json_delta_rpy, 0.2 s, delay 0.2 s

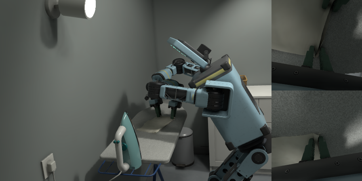R 466 -153 894, -18 10 -98, -27 -96 -5, 14. L 361 -118 894, 20 -2 -98, -26 -97 -4, 16. Camera -11 1803 1552, 30 -93 -22, -95 -29 -9

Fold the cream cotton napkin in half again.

{"right": {"position": {"x": 0.0, "y": 2.1, "z": 0.0}, "rotation": {"roll": 0.1, "pitch": 0.0, "yaw": -0.1}, "grip": 0.08}, "left": {"position": {"x": 0.3, "y": 1.5, "z": 0.0}, "rotation": {"roll": 0.0, "pitch": -0.3, "yaw": 0.0}, "grip": 0.09}}
